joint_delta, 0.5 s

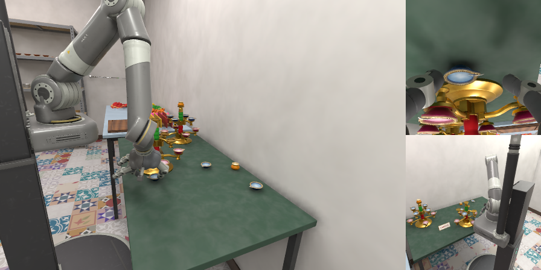R joints 44 39 -21 133 44 58 87, 305 -202 58, 29 47 -83, -77 63 9, 71, tips 0 -48 176, 30 124 157, 0 46 178, -30 124 157. Torso joints 734. Base. Camera -24 -896 455, 64 71 -28, 75 -66 5

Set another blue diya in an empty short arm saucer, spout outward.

R515512513520569486478501t500500500i500500500m500500500r500500500 B500500500
